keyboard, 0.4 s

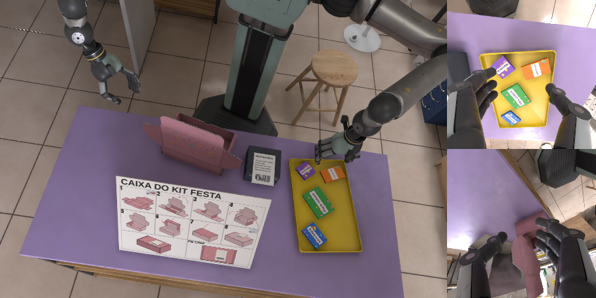R -237 896 637, 41 88 -21, 67 -14 73, 49, tips 0 -34 145, 23 32 147, 0 32 147, -23 32 147. L 475 950 459, 0 100 0, 99 0 -11, 85, tips 0 52 145, 23 -51 147, 0 -51 147, -23 -51 147. Base. Camera 1899, 9 89 44, 99 -10 0

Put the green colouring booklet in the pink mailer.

B -13 37 0.0
